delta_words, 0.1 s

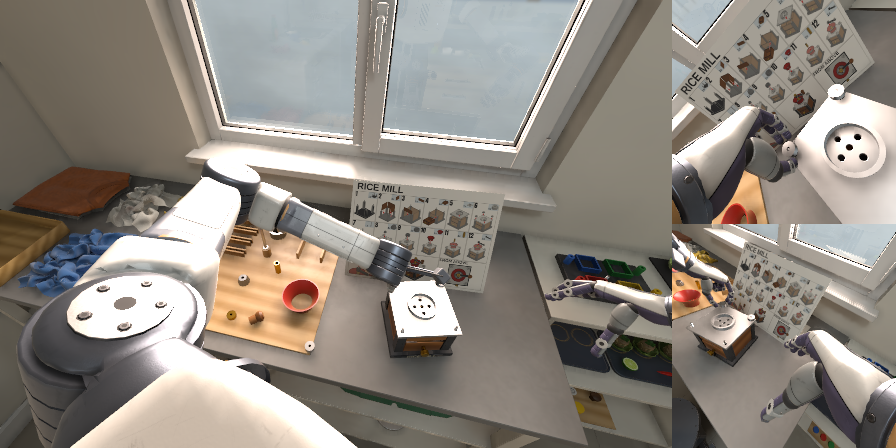R 469 531 278, -43 90 -8, -17 0 99, 96, tips 15 -12 123, 21 106 124, 4 106 125, -13 107 122, -28 104 102. L 148 621 437, 1 100 0, -32 0 -95, 30, tips 15 -24 124, 24 -69 125, 6 -69 125, -10 -40 66, -22 -39 60. Base. Camera 754, 0 69 72, 100 0 0

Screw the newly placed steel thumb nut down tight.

R right 1t500500500i500500500r500500500l500500500 L right 1 down 1 near 1 ccw 31 tipleft 1 open 1t499501500m500500500r500500500l500500500 B500500500
